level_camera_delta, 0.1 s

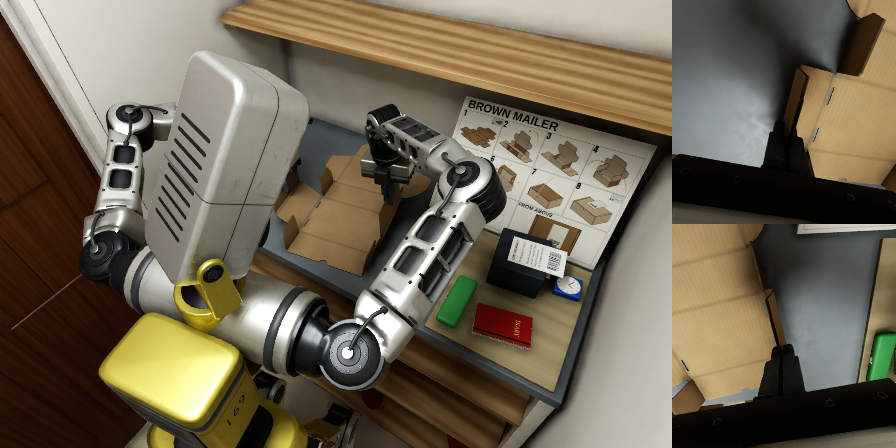R 91 701 729, 8 100 -4, 91 -9 -41, 2. L -178 759 851, 8 100 -3, 91 -9 -41, 2. Base. Camera 838, -4 73 68, 100 5 0

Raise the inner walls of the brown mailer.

R522507490507500515498 L503497498494500488498
